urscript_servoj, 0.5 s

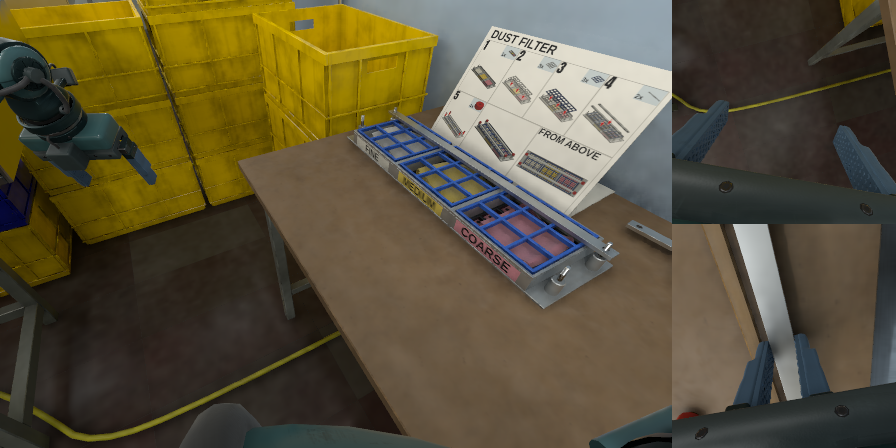R joints 81 105 -107 41 -68 75 -82, 82 -810 28, -1 0 -100, 26 -96 0, 22. L joints 95 30 -92 64 -92 73 20, 654 194 144, 32 -10 -94, -27 -96 1, 100. Torso joints 268. Base. Head -17 43. Camera 109 -24 462, 70 -22 -68, -29 -96 0
servoj([1.4090, 1.8343, -1.8754, 0.7191, -1.1935, 1.3045, -1.4395]) # right
rq_move(204) # right
servoj([1.6606, 0.5217, -1.6121, 1.1183, -1.6070, 1.2775, 0.3426]) # left
rq_move(22) # left
set_torso([0.268])
set_base([0.000, 0.000, 0.0000])
set_head([-0.2994, 0.7493])

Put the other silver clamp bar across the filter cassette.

servoj([1.3846, 1.8486, -1.8151, 0.7354, -1.2222, 1.3280, -1.4291]) # right
rq_move(235) # right
servoj([1.6603, 0.5227, -1.6120, 1.1187, -1.6068, 1.2771, 0.3422]) # left
set_base([0.000, 0.000, 0.0002])
